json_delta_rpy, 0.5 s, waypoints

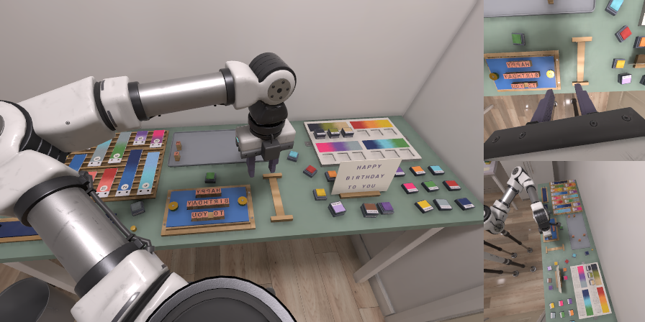R 570 -137 164, 0 0 -100, 5 -100 0, 40. Base. Head -13 48. Camera 247 -17 569, 65 -15 -74, -22 -98 0

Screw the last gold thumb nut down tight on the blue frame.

{"done": true}
